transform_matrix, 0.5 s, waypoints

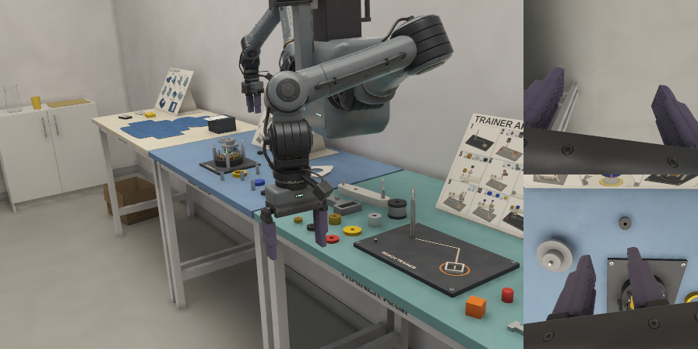R 88 -719 193, -1 0 -100, -45 89 0, 36. L 348 599 172, 0 0 -100, 99 13 0, 94. Base. Camera 623 1474 601, -23 -93 -30, -96 26 -7
right matrix: -0.894 -0.449 -0.005 0.088 -0.449 0.894 -0.001 -0.719 0.005 0.001 -1.000 0.193; gripper: 0.036
left matrix: -0.135 0.991 -0.001 0.348 0.991 0.135 0.002 0.599 0.002 -0.001 -1.000 0.172; gripper: 0.094
base: 0.000 0.000 0.000

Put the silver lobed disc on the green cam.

right matrix: -0.894 -0.449 -0.004 0.089 -0.449 0.894 -0.001 -0.718 0.004 0.001 -1.000 0.193
left matrix: -0.135 0.991 0.000 0.349 0.991 0.135 0.002 0.600 0.002 0.000 -1.000 0.172
base: -0.028 -0.024 0.001
